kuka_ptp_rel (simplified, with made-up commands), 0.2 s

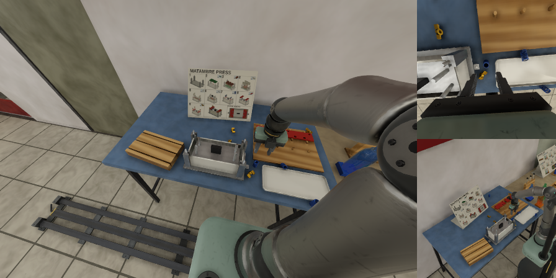R joints 31 4 34 125 -3 52 5, 405 12 951, 0 0 -100, -1 -100 0, 44. Torso joints 441. Base. Head 12 50. Camera 8 167 1449, 63 14 -76, 22 -98 0

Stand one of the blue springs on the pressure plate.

PTP_REL {A1 3.38, A2 3.86, A3 4.57, A4 2.41, A5 -4.04, A6 -5.07, A7 4.02}
